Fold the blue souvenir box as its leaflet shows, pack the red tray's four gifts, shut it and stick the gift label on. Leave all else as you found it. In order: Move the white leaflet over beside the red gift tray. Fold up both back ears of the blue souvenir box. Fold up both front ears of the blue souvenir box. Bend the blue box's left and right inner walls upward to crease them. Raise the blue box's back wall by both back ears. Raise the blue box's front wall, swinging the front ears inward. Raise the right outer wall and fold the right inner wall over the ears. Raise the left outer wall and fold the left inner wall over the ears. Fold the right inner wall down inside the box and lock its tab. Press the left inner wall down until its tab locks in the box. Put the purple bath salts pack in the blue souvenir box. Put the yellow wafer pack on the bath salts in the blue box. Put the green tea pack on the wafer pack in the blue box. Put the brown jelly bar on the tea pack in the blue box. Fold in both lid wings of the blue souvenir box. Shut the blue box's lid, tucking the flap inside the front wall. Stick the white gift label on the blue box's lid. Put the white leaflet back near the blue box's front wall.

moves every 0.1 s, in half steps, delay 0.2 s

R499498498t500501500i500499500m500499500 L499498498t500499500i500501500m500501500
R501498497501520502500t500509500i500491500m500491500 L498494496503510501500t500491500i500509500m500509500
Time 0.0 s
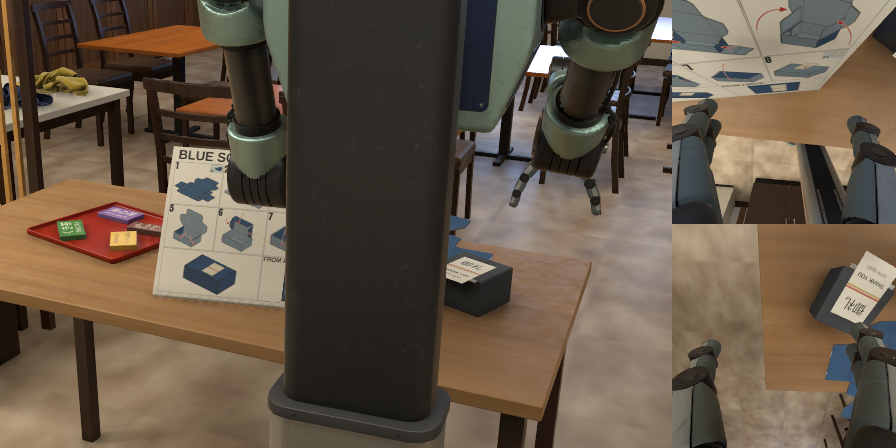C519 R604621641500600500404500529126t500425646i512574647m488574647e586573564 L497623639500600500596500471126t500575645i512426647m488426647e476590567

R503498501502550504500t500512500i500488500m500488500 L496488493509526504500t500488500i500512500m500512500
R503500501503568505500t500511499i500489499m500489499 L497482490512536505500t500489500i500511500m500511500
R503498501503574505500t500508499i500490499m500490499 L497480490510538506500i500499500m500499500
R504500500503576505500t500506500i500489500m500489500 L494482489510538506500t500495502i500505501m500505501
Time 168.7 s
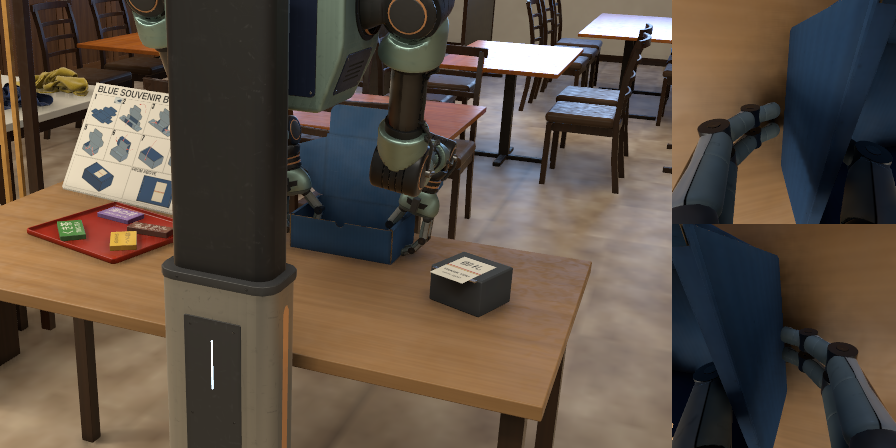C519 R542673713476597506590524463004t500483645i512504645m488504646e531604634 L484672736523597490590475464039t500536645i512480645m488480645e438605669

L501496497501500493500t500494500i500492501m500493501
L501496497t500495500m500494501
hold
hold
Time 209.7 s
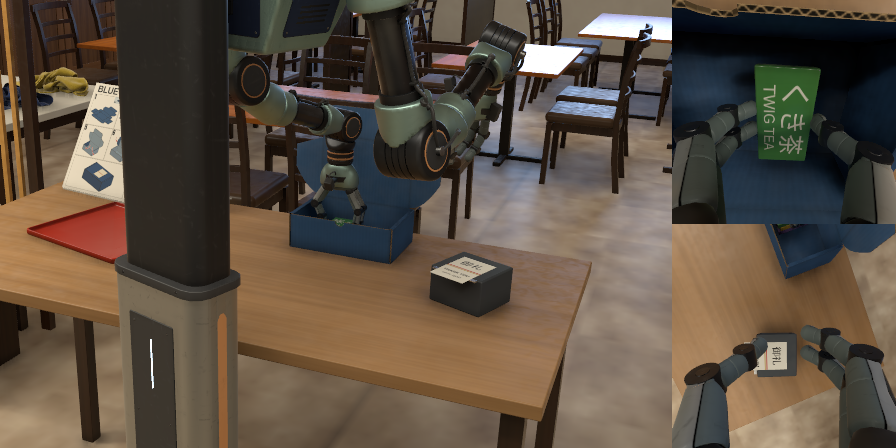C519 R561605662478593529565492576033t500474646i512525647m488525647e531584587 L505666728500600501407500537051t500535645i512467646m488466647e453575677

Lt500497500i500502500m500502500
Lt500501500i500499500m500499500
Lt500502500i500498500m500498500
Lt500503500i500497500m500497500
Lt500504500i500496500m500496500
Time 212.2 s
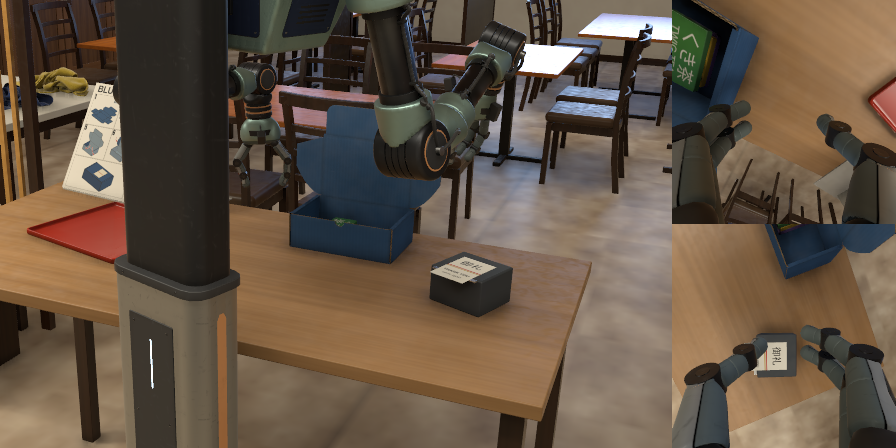C519 R561605663478593529565492576033t500474646i512525647m488525647e531584587 L455644739507600502402507481067t500543645i512459646m488459646e402581675

L387516482505442506500
L390518479505442506500
L390520479505442506500
L390520479505442506500
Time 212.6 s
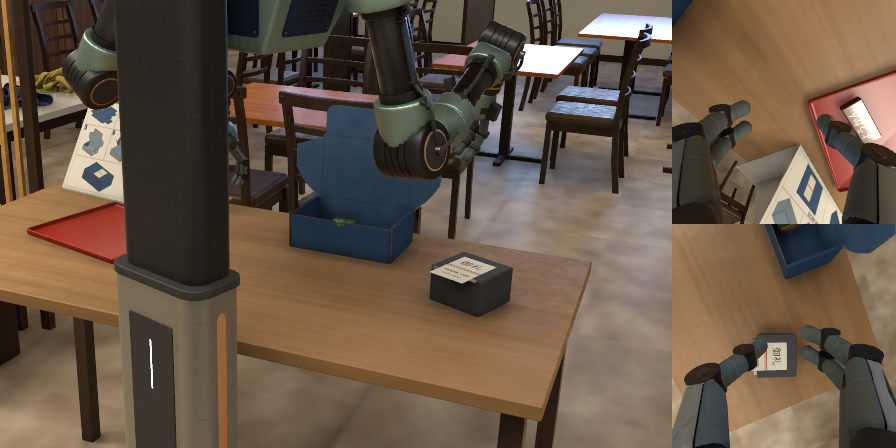C519 R561605663478593529565492576033t500474646i512525647m488525647e531584587 L430647736500600507419504441067t500543645i512459646m488459646e379573673

L390520479505440506500
L391520478505442504500
L391518478505444504500
L432510486503464505500
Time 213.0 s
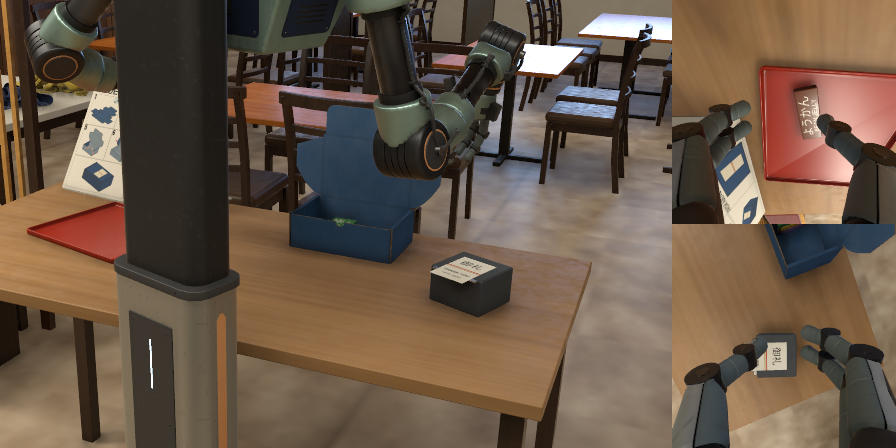C519 R561605663478593528565492576033t500474646i512525647m488525647e531584587 L405652732492599509452504412067t500543645i512459646m488459646e363559673

hold
hold
L503498496500500500500
hold
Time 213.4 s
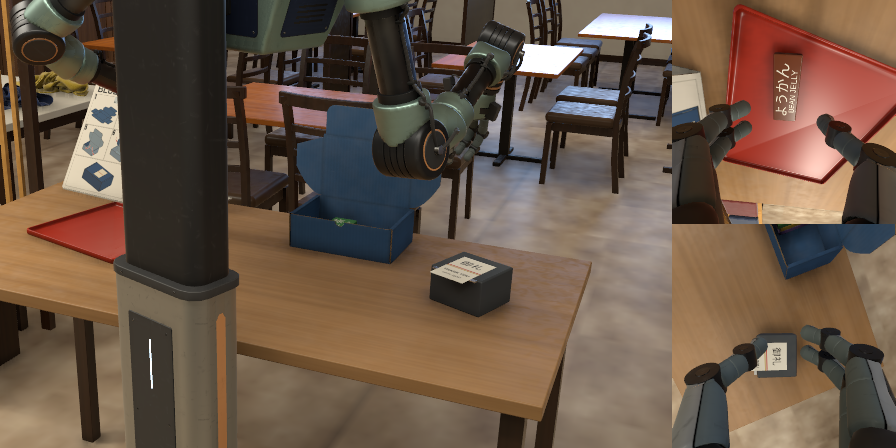C519 R561605663478593528565492576033t500474646i512525647m488525647e531584587 L396654731489599509467504406067t500543645i512459646m488459646e359555673

L498500496t500497500i500503500m500503500
L499520498497500495500t500495500i500505500m500505500
L499542498492500489500t500495500m500505500
L500550500492500489500t500499500i500501500m500501500
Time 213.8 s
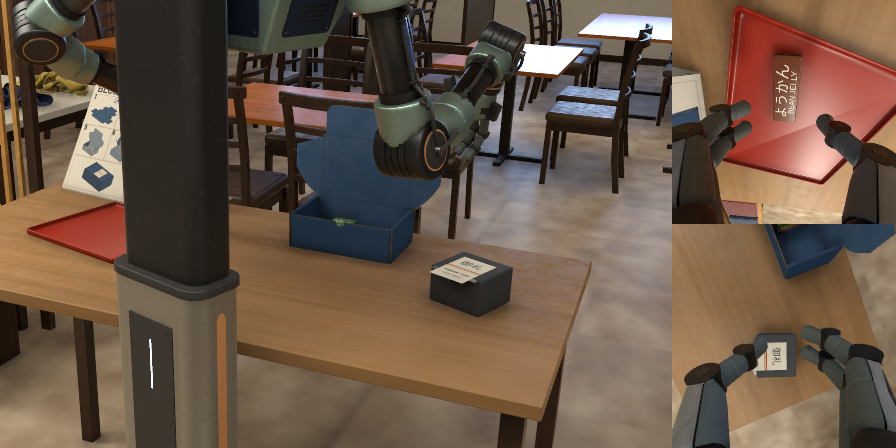C519 R561605663478593529565492576033t500474646i512525647m488525647e531584587 L396656731490599508467504406063t500540646i512461646m488461647e360556673

L500548500493500490500t500492499i500506500m500506500
L499538498495500494500t500498500i500502500m500502500
L499530498497500495500t500492499i500506499m500507499
L499526498498500496500t500501500i500499500m500499500
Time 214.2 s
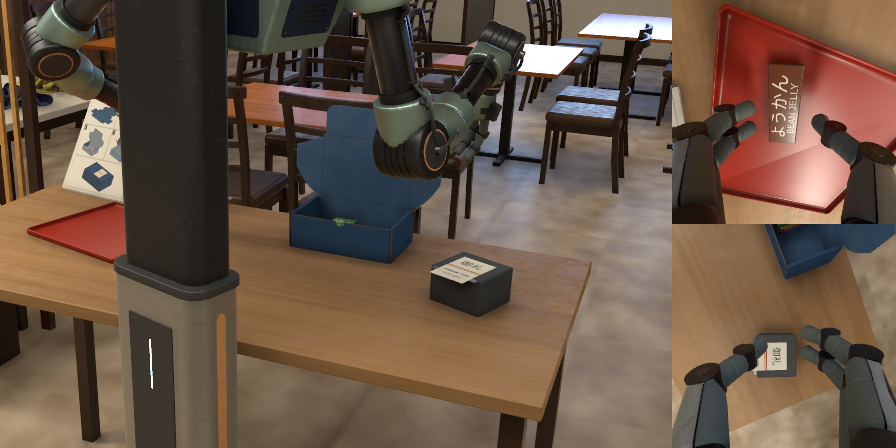C519 R561605663478593528565492576033t500474646i512525647m488525647e531584587 L396666731497600501467500405052t500535645i512465646m488465647e366563672

L498526496498500496500i500499500m500499500
L501516497i500498501
hold
hold
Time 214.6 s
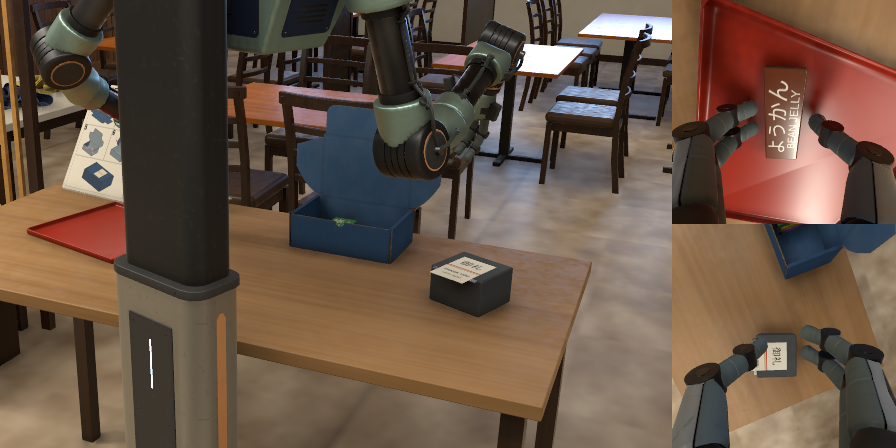C519 R561605663478593528565492576033t500474646i512525647m488525647e531584587 L396672731500600500467500405052t500535645i512465646m488466646e370566672

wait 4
L497498499
hold
hold
hold
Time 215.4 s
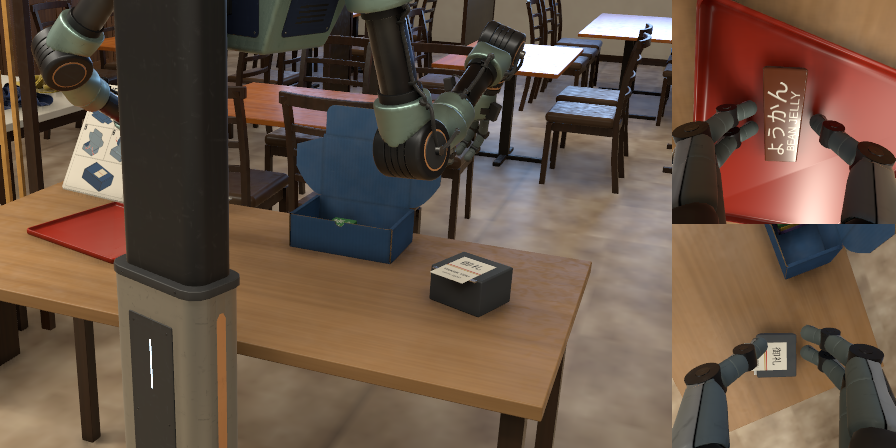C519 R561605663478593528565492576033t500474646i512525647m488525647e531584587 L396672731500600500467500406053t500535645i512465647m488466646e370566672

Lt500495500i500505500m500505500
hold
Li500505500m500505500
Lt500496500i500505500m500505500
Lt500496500i500505500m500505500
Lt500496500i500506500m500505500
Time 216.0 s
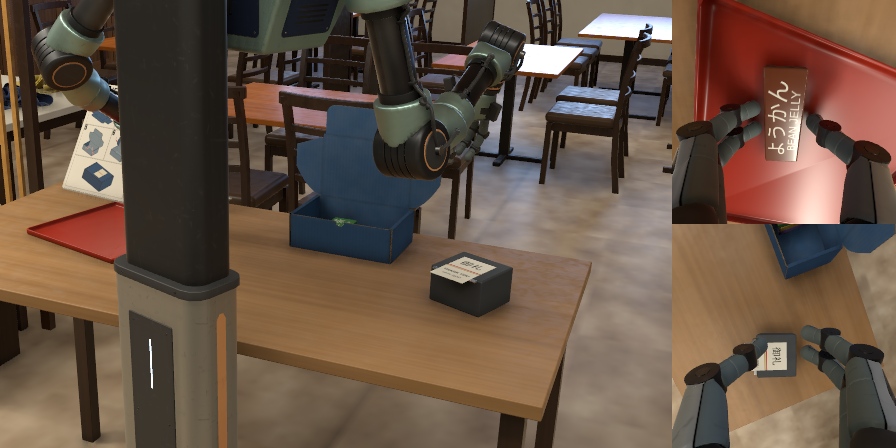C519 R561605663478593528565492576033t500474646i512525647m488525647e531584587 L396672731500600500467500406044t500531645i512469647m488470646e370566672

Lt500496500i500506500m500505500
Lt500499500i500506500m500505500
Li500501500m500501500
Lt500495499i500503499m500502499
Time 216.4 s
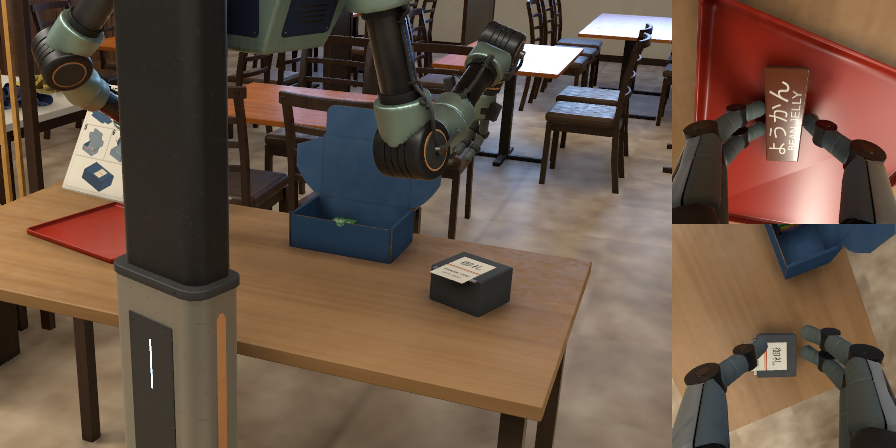C519 R561605663478593528565492576033t500474646i512525647m488525647e531584587 L396672731500600500467500406035t500528646i512475647m488476647e370566672

Lt500491498i500505498m500504499
Lt500490497i500506498m500506498
Li500507498m500507498
Lt500491498
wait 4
L501490497501500502500
L501474497502500504500
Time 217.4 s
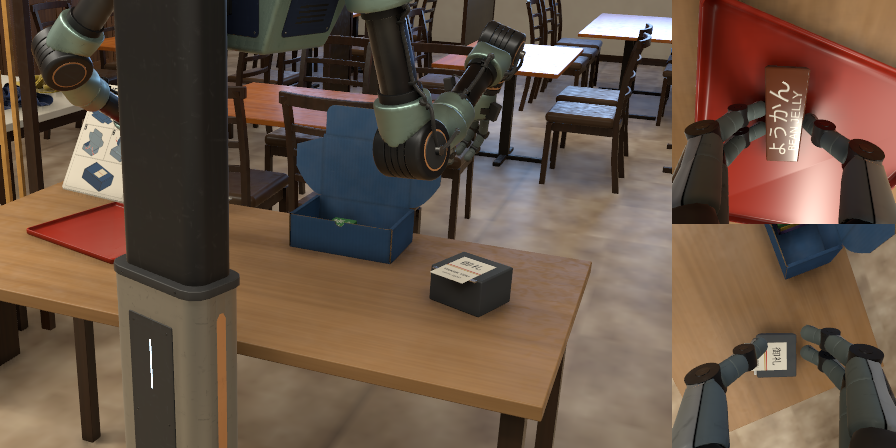C519 R561605663478593528565492576033t500474646i512525647m488525647e531584587 L396672731500600500467500406034t500526645i512475647m488476646e370566672

L499456498505502504500
L499442498505510504500
L504432498504520503500
L512424501502534499500
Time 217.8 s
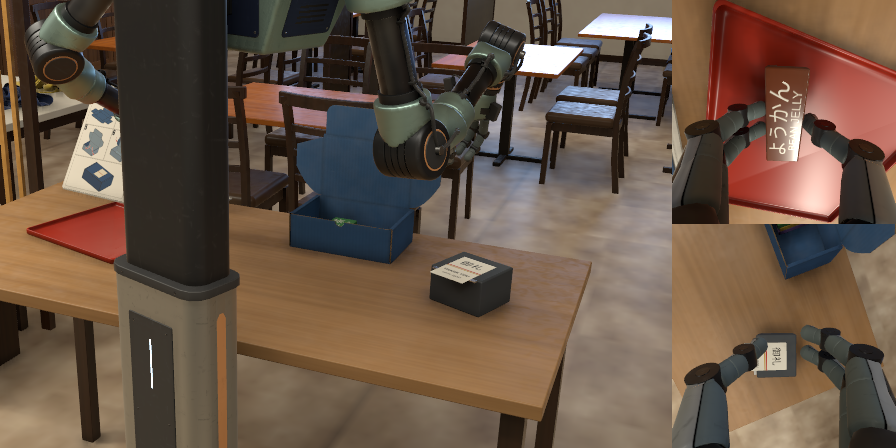C519 R561605663478593528565492576033t500474646i512525647m488525647e531584587 L396663731497600503464501407034t500526645i512475647m488476646e364561672

L530428502499546498500
L557450506498550496500
L578468511498552496500
L585480512498550496500
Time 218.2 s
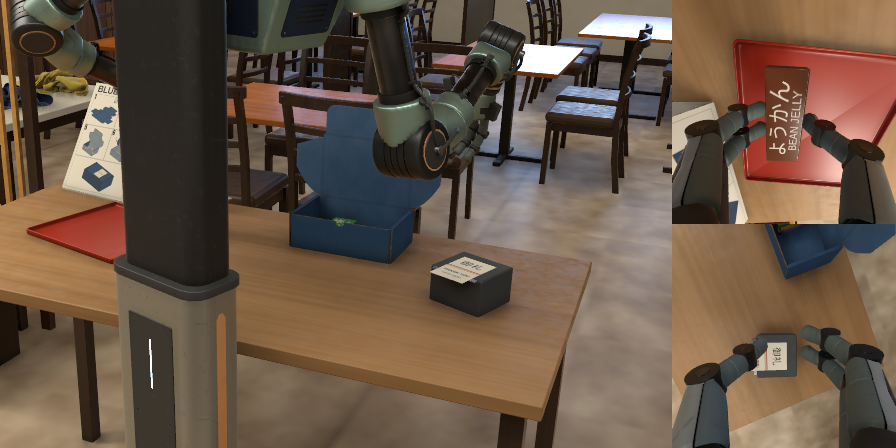C519 R560605663478593528565492576033t500474646i512525647m488525647e531584587 L405649732500600503433502426034t500526645i512475647m488476646e358552678

L583484513498548496500
L583486513498550496500
L584488515498550496500
L586488514500550496500
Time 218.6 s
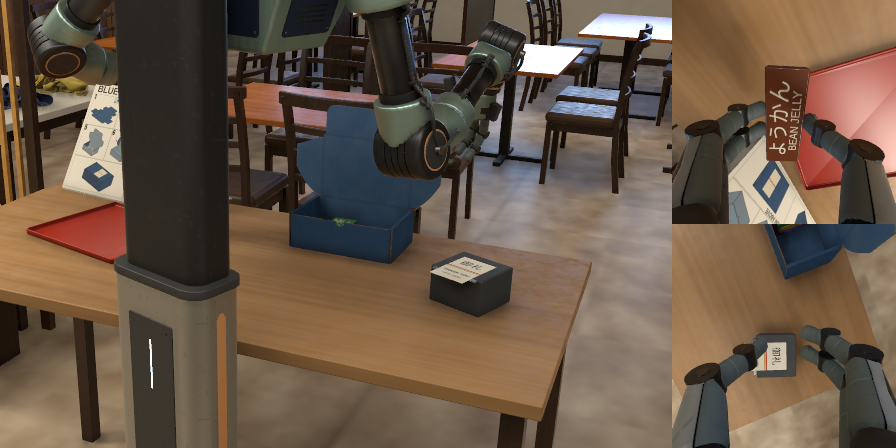C519 R561605663478593528565492576033t500474646i512525647m488525647e531584587 L422646735503600501413503451034t500526645i512475647m488476646e370565676

L583488513500548496500
L587488511500550496500
L586488509498550496500
L587488506498550496500
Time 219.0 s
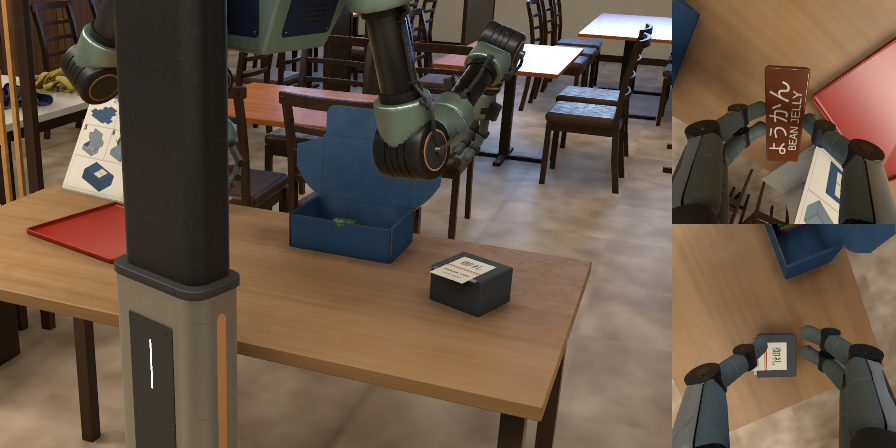C519 R561605663478593528565492576033t500474646i512525647m488525647e531584587 L440644738506600499401506486034t500526645i512475647m488476646e388576677

L584492501500550496500
L587496493500550496500
L588498483499542498500
L598498476499528498500
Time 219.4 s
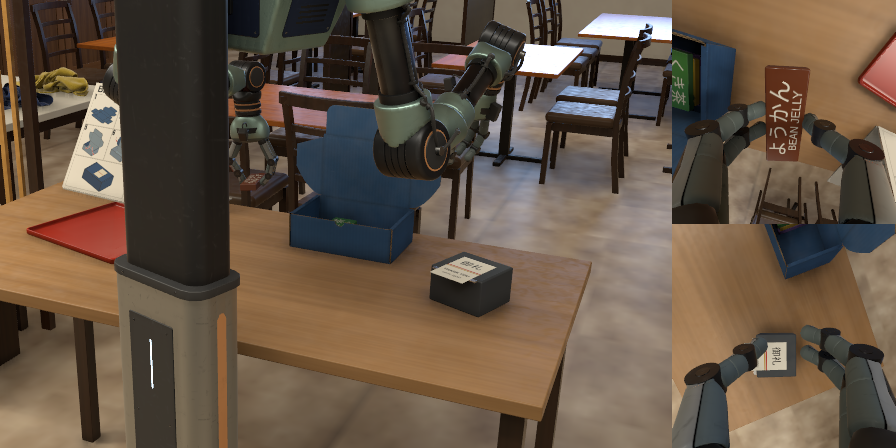C519 R561605663478593528565492576033t500474646i512525647m488525647e531584587 L459643739508600495403509524034t500526645i512475647m488476646e407581678

L604500470502514499500
L605502468502504499500
L605504468
L604510470
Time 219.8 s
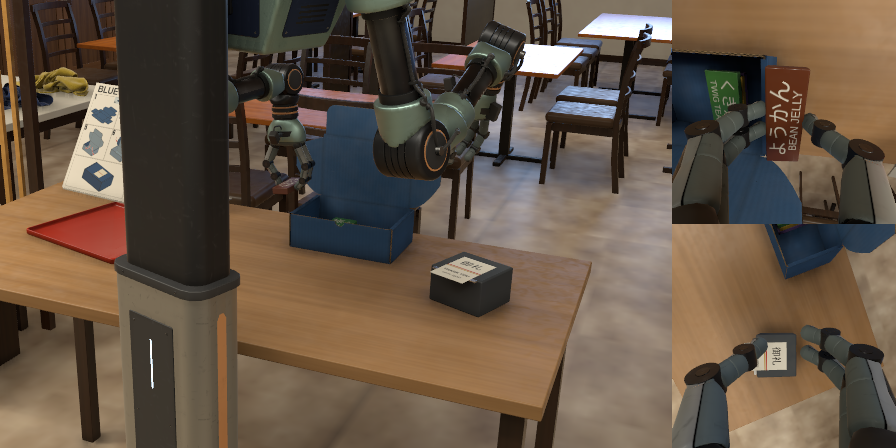C519 R561605663478593528565492576033t500474646i512525647m488525647e531584587 L482644733508599494408510537034t500526645i512475647m488476646e429583673

L593528476501500502500
L567556485504500503500
L540570495505500506500
L516560501509500509500
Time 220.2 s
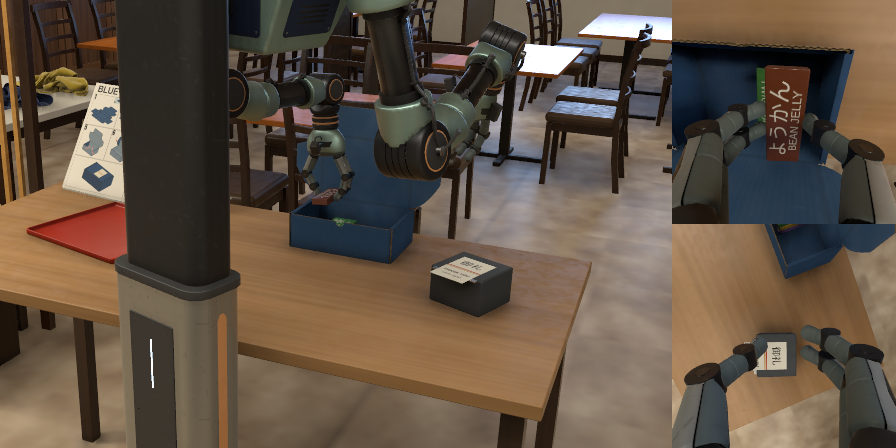C519 R561605663478593529565492576033t500474646i512525647m488525647e531584587 L503653728506600495407507537034t500526645i512475647m488476646e446580672

L503540501509500509500
L497528499505500506500
L496520497
L497508499
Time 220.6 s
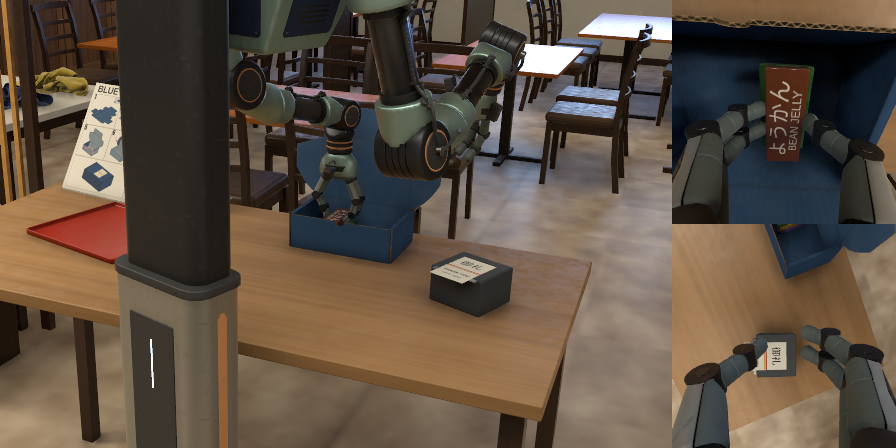C519 R561605663478593529565492576033t500474646i512525647m488525647e531584587 L504662728500600500407500538034t500526645i512475647m488476646e452577674

hold
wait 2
Lt500495498i500504499m500504499
Lt500499500i500501500m500501500
Lt500501500i500499500m500499500
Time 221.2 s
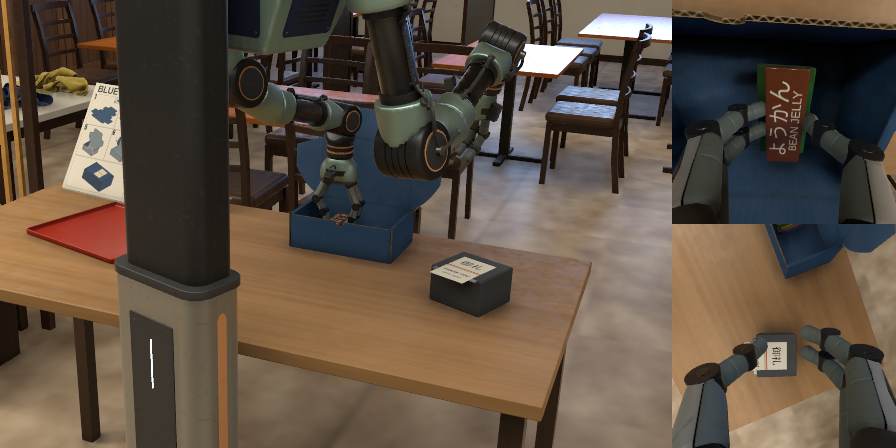C519 R561605663478593529565492576033t500474646i512525647m488525647e531584587 L505663728500600500407500538035t500527645i512476646m488475646e452576675

Lt500502500i500497500m500497500
Lt500503500i500496500m500496500
Lt500503500i500496500
Lt500502500i500496500m500497500
Lm500497500
L496494497i500497501
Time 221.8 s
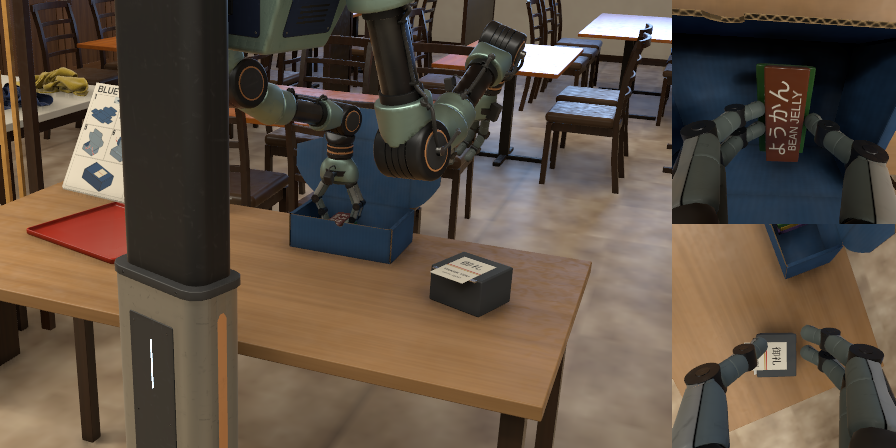C519 R561605663478593529565492576033t500474646i512525647m488525647e531584587 L504663728500600500407500538041t500531645i512472646m488472646e452576675

L496480497499500498500i500497501m500497501
L497464499497500495500m500499501
L495450498494500492500i500500499
L489436492490500489500i500501500
L482422482489500488500
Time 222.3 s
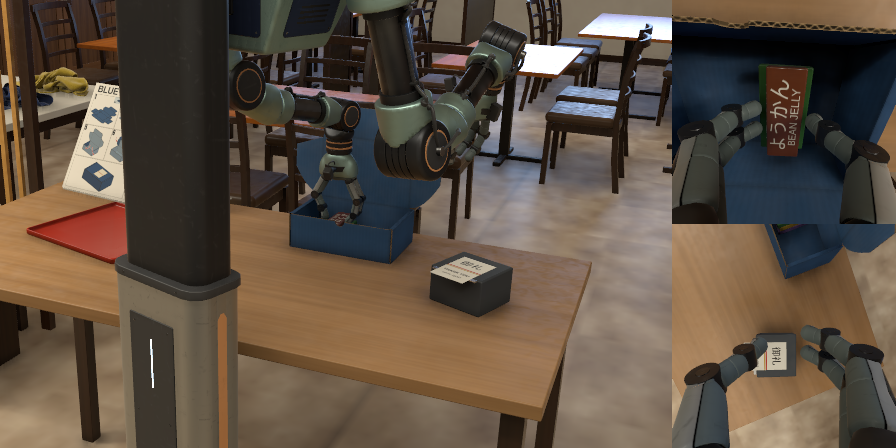C519 R561605663478593529565492576033t500474646i512525647m488525647e531584587 L504656728503600498407504537044t500531645i512469647m488470647e449578673

L479418477489492488500
L482416474489476492500
L484418479487458498500
L490422494483444498500
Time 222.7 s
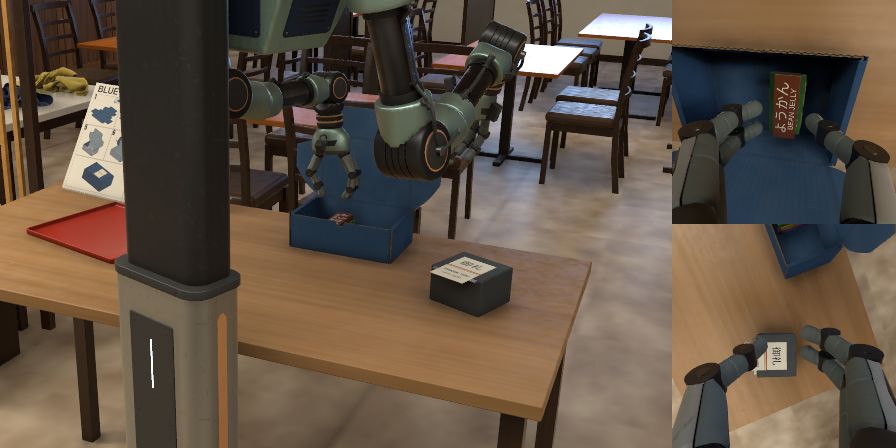C519 R561605663478593528565492576033t500474646i512525647m488525647e531584587 L501639724512599491405514529044t500531645i512470647m488470647e443582668

L491428509483440498500
L491426518483436498500
L491428521480436497500
L492428524480436497500
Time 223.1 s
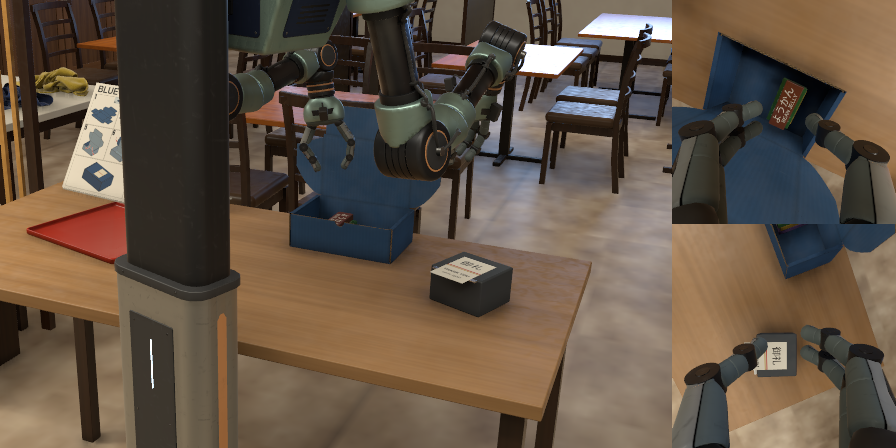C519 R561605663478593529565492576033t500474646i512525647m488525647e531584587 L499624724518597486402517490044t500531645i512470647m488470647e439582672

L494428523483436498500
L494428523483436498500
L496442518485448497500
L497472508492474497500
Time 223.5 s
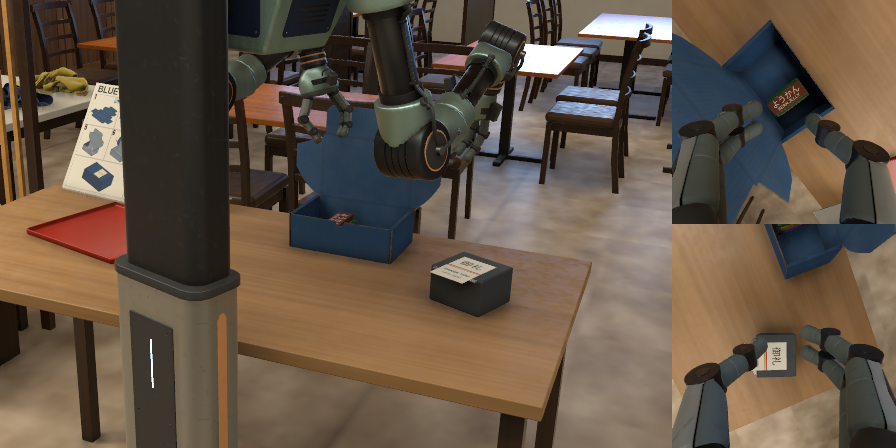C519 R561605663478593529565492576033t500474646i512525647m488525647e531584587 L498609729527595484419514443044t500531645i512470647m488470647e435580681

hold
hold
hold
hold
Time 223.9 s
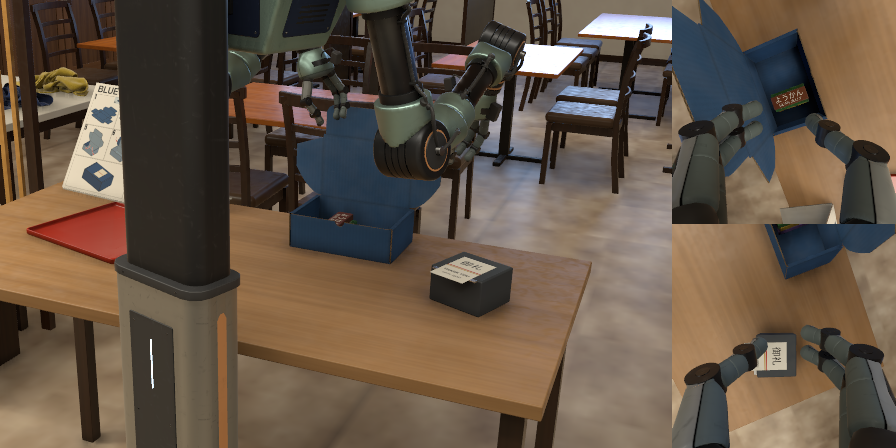C519 R561605663478593529565492576033t500474646i512525647m488525647e531584587 L498603731531594485430512429044t500531645i512470647m488470647e434579683

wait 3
B500499503
B501495514
B502489530
B503483546
B504479558
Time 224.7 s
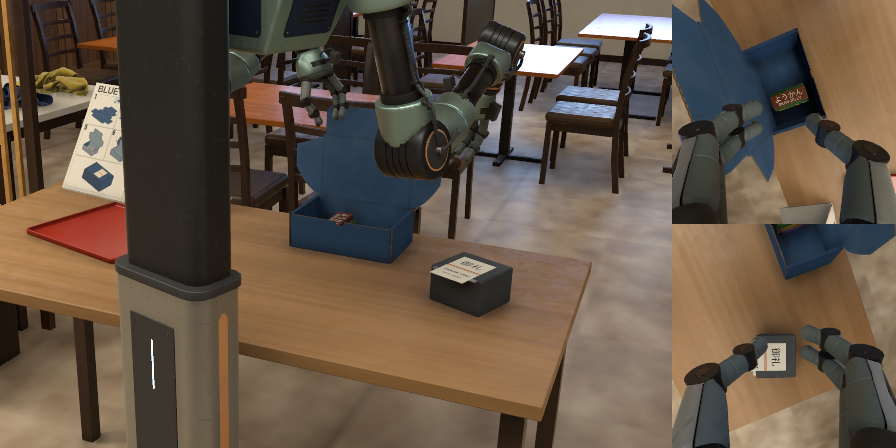C519 R560605665477593528563492577033t500474646i512525647m488525647e534584590 L495603732532594485432512427044t500531645i512470647m488470647e432579681

B505476565
B506475567
B506476567
B505479559
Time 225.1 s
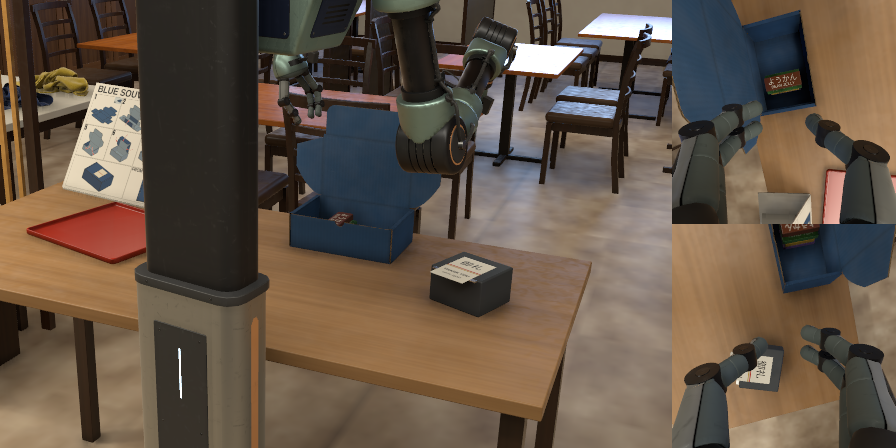C519 R556605679473593523548492587033t500474646i512525647m488525647e545584601 L481603733534594491446512416044t500531645i512470647m488470647e427579671

B503483547
B502488535
L495498496 B501494518
hold
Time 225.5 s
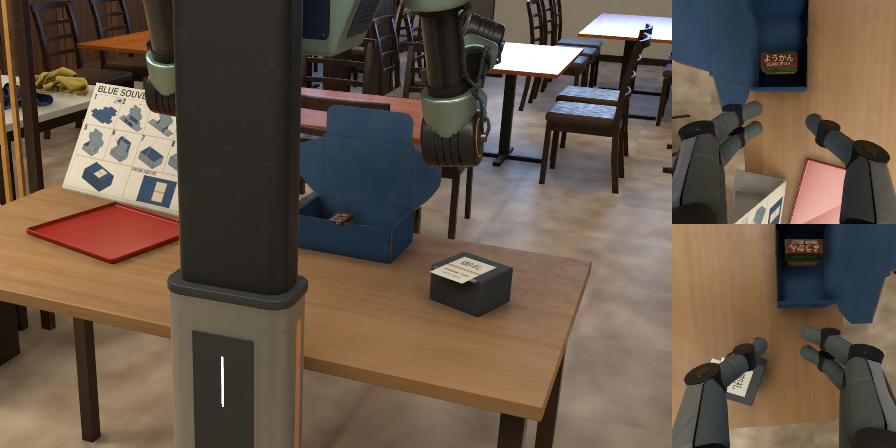C519 R551605691469593518533492594033t500474646i512525647m488525647e551584610 L467603732535594497461512409044t500531645i512470647m488470647e424579662

hold
hold
hold
hold
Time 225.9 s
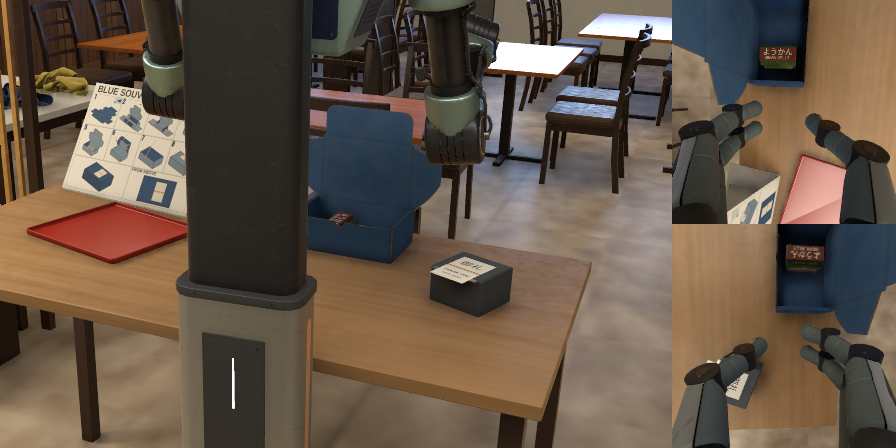C519 R549605692469593518531492595033t500474646i512525647m488525647e551584611 L465603731535594498463512408044t500531645i512470647m488470647e424579662

hold
R501504497 L501504497
R498516496e499518503 L498516496e501518502
R498534496e499536503 L498534496e501536502
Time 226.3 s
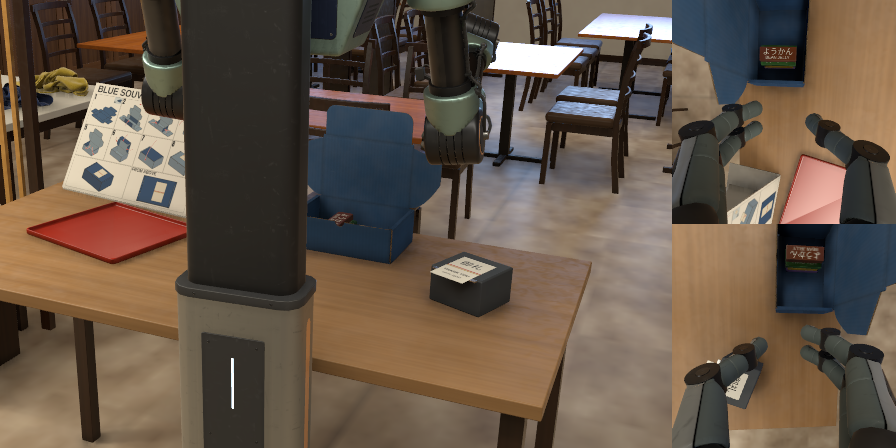C519 R550605692469593518531492595033t500474646i512525647m488525647e551584611 L465604731535594498463512408044t500531645i512470647m488470647e424579662

R499544498e499544503 L499546498e501544502
R500552500e498544501 L500552500e500544500
R500546500e498542501 L500546500e500542500
R499542498e500542500 L499540498e501540502
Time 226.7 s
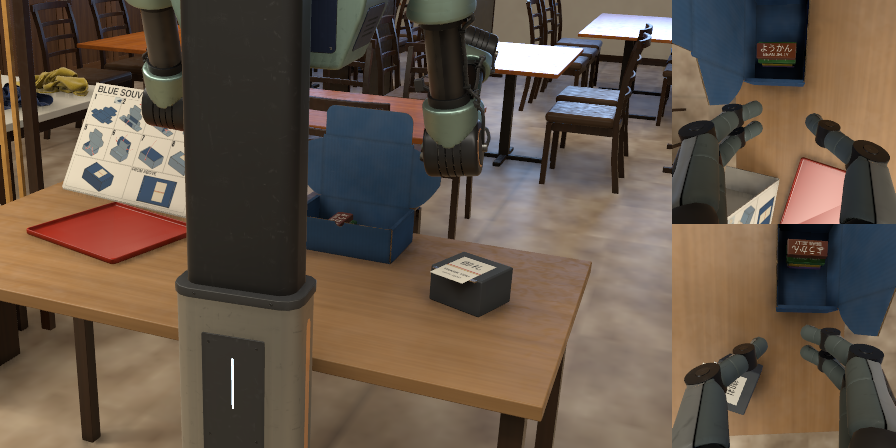C519 R550614692469593518531492595033t500474646i512525647m488525647e551593610 L465612731535594498463512408044t500531645i512470647m488470647e424588661

R498530496e502540504 L498530496e500538504
R500516496e504530507 L498516496e501530506
hold
hold
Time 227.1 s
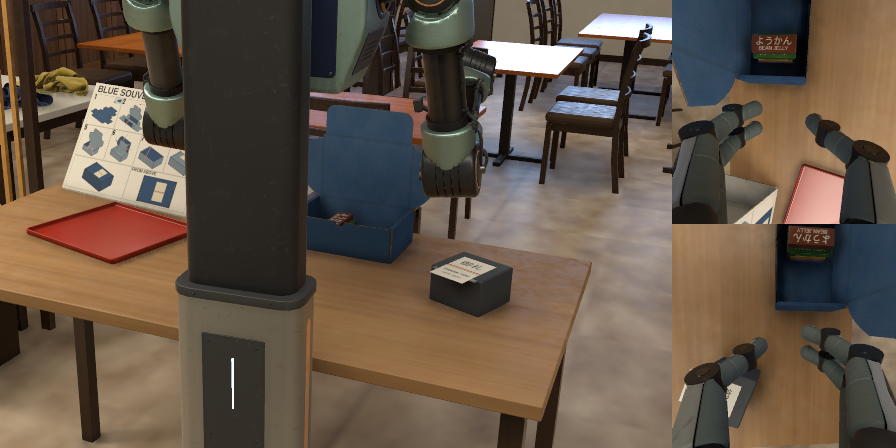C519 R549622692469593518531492595033t500474646i512525647m488525647e551601611 L465621731535594498463512408044t500531645i512470647m488470647e424596662

hold
hold
R509494543496502502500 L522492534494500501500t500498500i500502500m500502500
R520486589494506501500 L543484574490500503500t500497499i500503499m500503499
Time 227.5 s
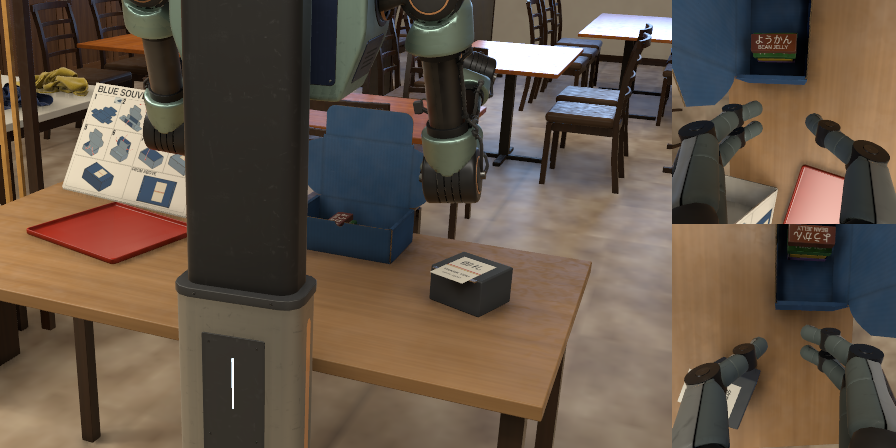C519 R550622692469593518531492595033t500474646i512525647m488525647e552601611 L465621731535594498463512408044t500531645i512470647m488470647e424597662

R529482611492508502500 L553484592488500504500t500487497i500510498m500510498
R529482611492508502500 L554486589488500504500t500497499i500503499m500503499
R526476601496506500500 L550488578492500502500t500488497i500510498m500510498
R520478586497504499500 L540494558496500502500t500503502i500498501m500499501
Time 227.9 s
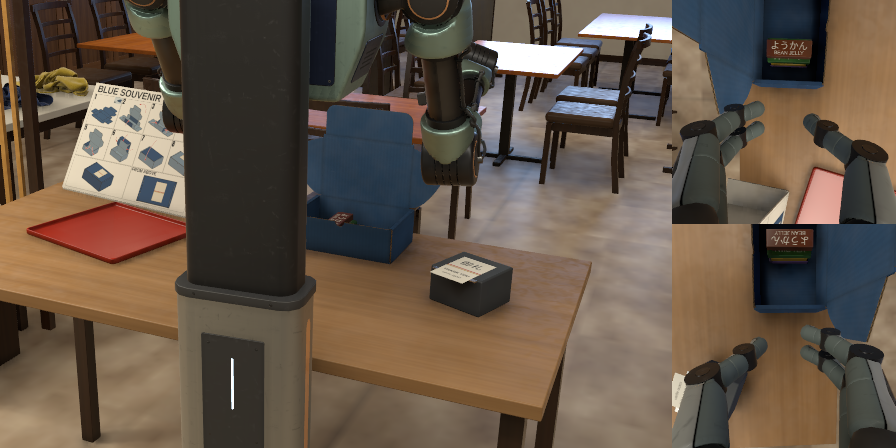C519 R554620711468594514535498594033t500474646i512525647m488525647e554593634 L474618746533594490462504407031t500524644i512476646m488476646e436584681

R504506550 L526514525498500501500t500504502m500498501
R488534520500502500500 L518534500
R481550503 L515546490
R483546502 L513544491
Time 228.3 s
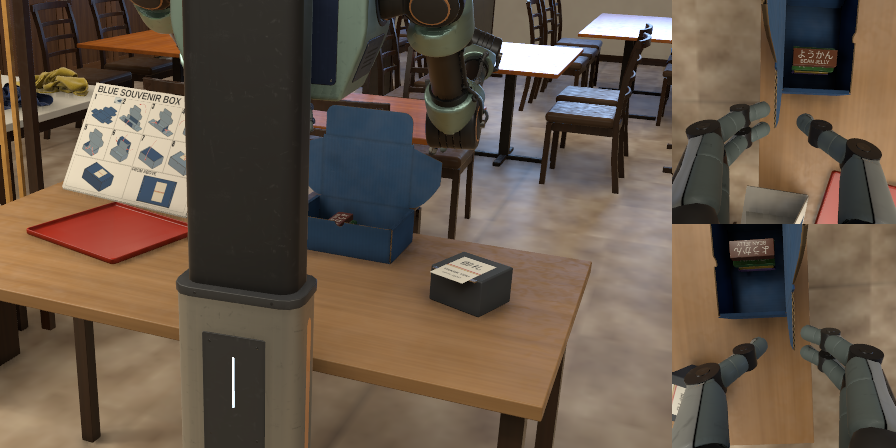C519 R557620727468594512537501593033t500474646i512525647m488525647e554586645 L482620757531594486462499408031t500524645i512476646m488476646e442575688

R489530501 L508528494
R496510500 L503508496
hold
hold
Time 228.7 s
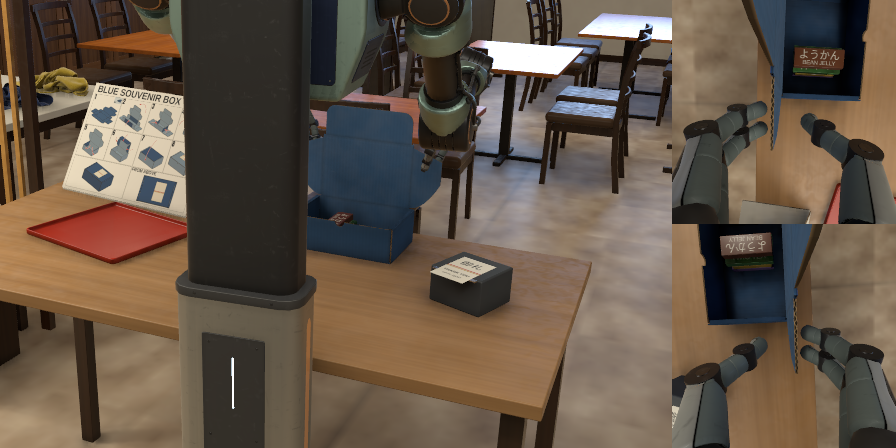C519 R555627728468594512538501593033t500474646i512525647m488525647e552587645 L485627756532594487462500408034t500526645i512475646m488475646e443575687

hold
hold
hold
L497498499
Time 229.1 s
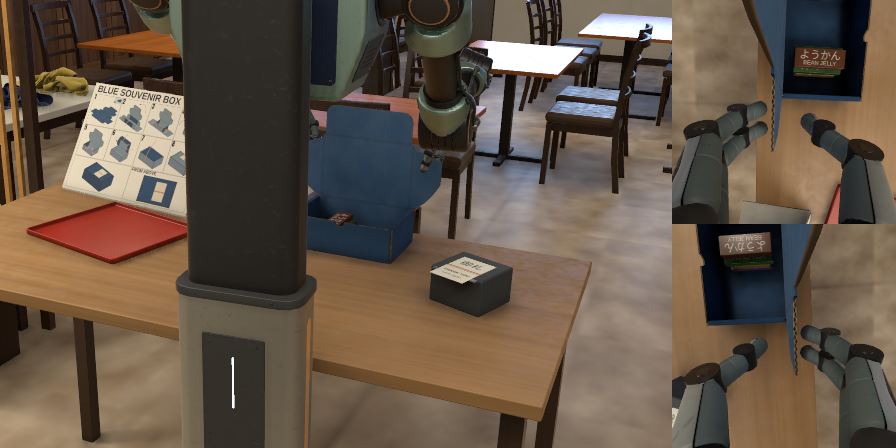C519 R554628728468594513538500593033t500474646i512525647m488525647e552587644 L485627756532594487462500407034t500526645i512475646m488475646e443576687

hold
L498496496
hold
hold
Rt500505500i500495500m500495500 Lt500495500i500504500m500504500
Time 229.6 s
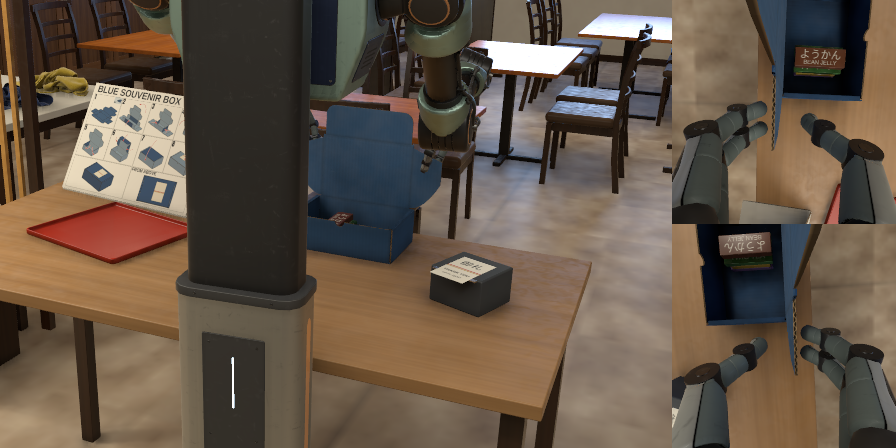C519 R554628728468594513538500593033t500474646i512525647m488525647e552587644 L485627756532594487462500407034t500526645i512475646m488475646e442576687

hold
Rt500505500i500495500m500495500 Lt500495500i500505500m500504500
Rt500505500i500495500m500495500 Lt500495500i500504500m500504500
Rt500505500i500495500m500495500 Lt500495500i500504500m500504500
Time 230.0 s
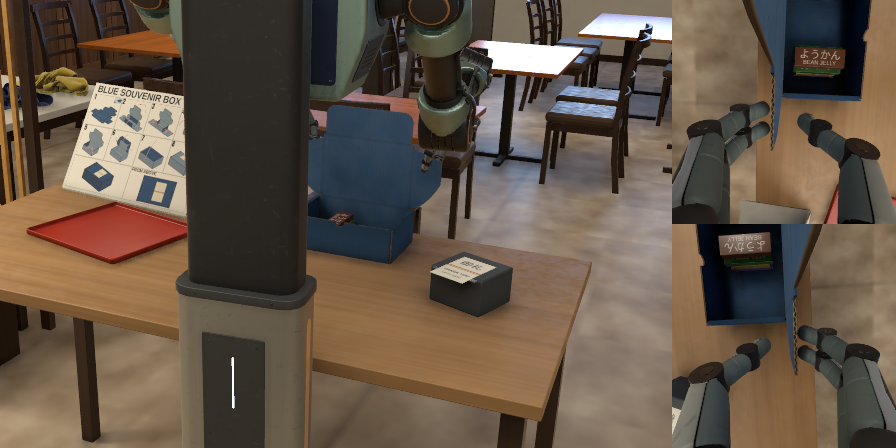C519 R555628728468594513538500593024t500479646i512520647m488520647e552587644 L485627756532594487462500407025t500521645i512479646m488479646e442576687

Rt500505500i500495500m500495500 Lt500495500i500504500m500504500
Rt500505500i500495500m500495500 Lt500495500i500504500m500504500
Rt500505500i500495500m500494500 Lt500495500i500504500m500504500
Rt500505500i500495500m500494500 Lt500495500i500504500m500504500
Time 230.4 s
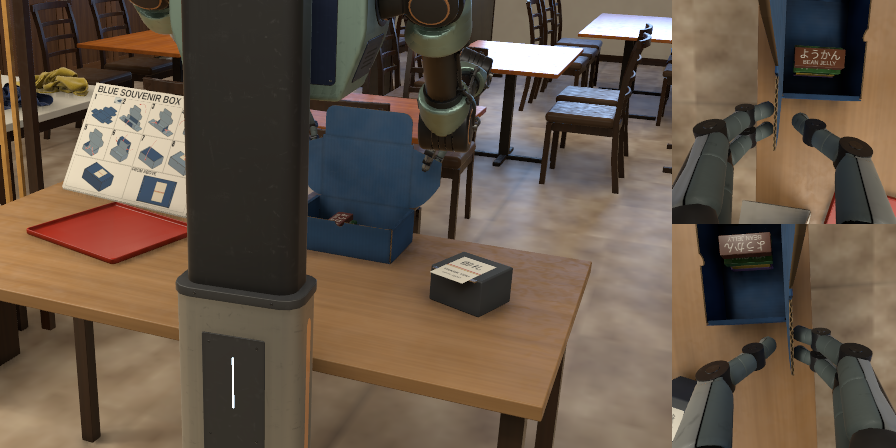C519 R555628728468594513538500593013t500485646i512515647m488515647e552587644 L485627756532594487462500407015t500515645i512483646m488483646e442576687

Rt500505500i500495500m500494500 Lt500495500i500505500m500504500
Rt500505500i500495500m500494500 Lt500495500i500505500m500504500
Rt500505500i500494500m500494500 Lt500495500i500505500m500505500
Rt500501500i500497500m500498499 Lt500496500i500505500m500505500
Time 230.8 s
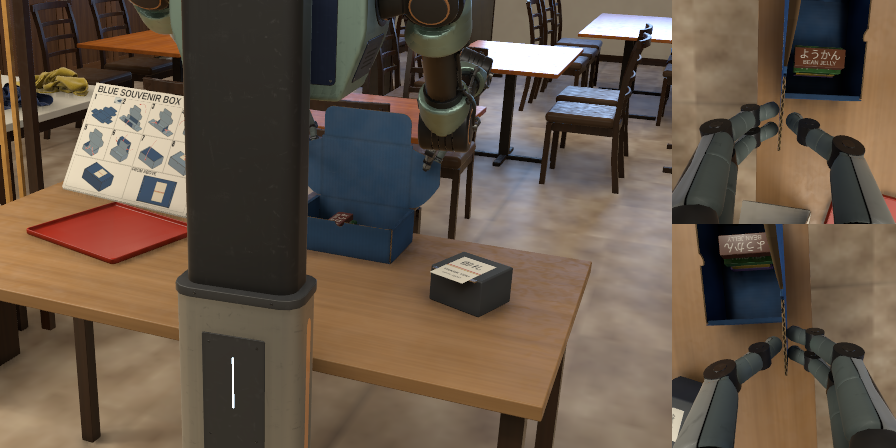C519 R555628728468594513538500593002t500491646i512510647m488509647e552587644 L485627756532594487462500407004t500509645i512488646m488488646e442576687

Rt500505497i500496498m500495497 Lt500499500i500502500m500505500
Rt500511494i500493496m500491495 Lt500495497i500503498m500503498
Rt500515493i500490495m500489495 Lt500490495i500507497m500506497
Rt500514493 Lt500485492i500510495m500509495
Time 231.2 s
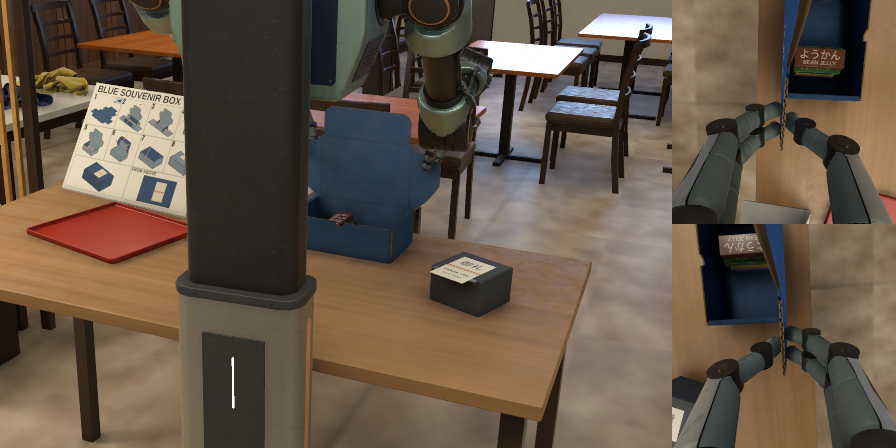C519 R554628728468594513538500593000t500492645i512508647m488507647e552587644 L485627756532594487462500407000t500507646i512491646m488491647e442576687

Rm500489495
hold
Lt500487494i500510496
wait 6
R497496495497508499500 L498496496499492503500
R496496493496520500500 L498496492496480505500
R494498489491530500500 L496498488494470505500
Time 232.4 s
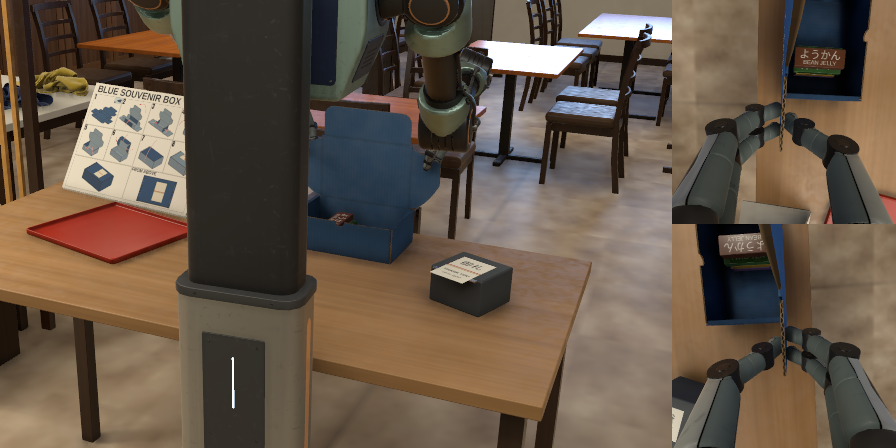C519 R555628728468594513538501592000t500492645i512508647m488507647e551587644 L485627756532594487463500407000t500506645i512491646m488491646e443576687

R494498488489534501500 L496498488492466506500
R492496489488534502500 L498498488490466507500m500511496
R490498489484534504500 L501498484487466509500
R488498490482534505500 L502498483484466508500
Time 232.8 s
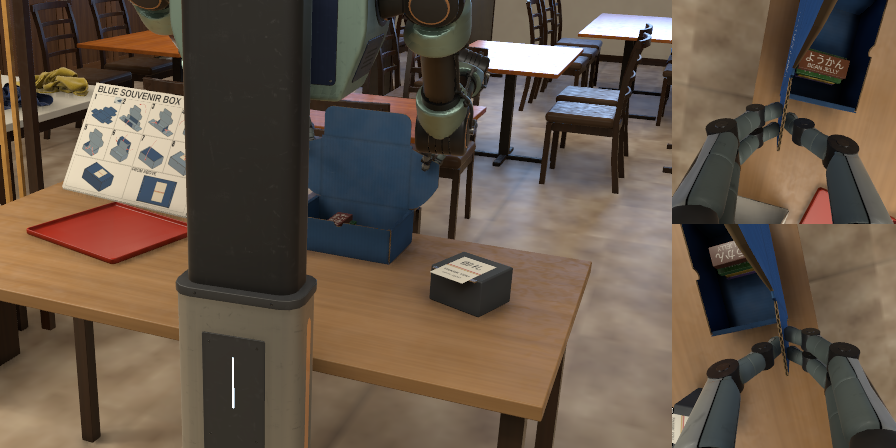C519 R554628726471595513558507581000t500492645i512507646m488509647e550588643 L484627754530595489484494401000t500506645i512492646m488489646e443578684

R486496491482532505500 L505498484482468509500i500508497m500513495
R485498492480532506500i500493497m500486494 L507498483482468509500
R485498492480534506500 L506498481481468508500
R482498491481532508500 L508500480480468506500
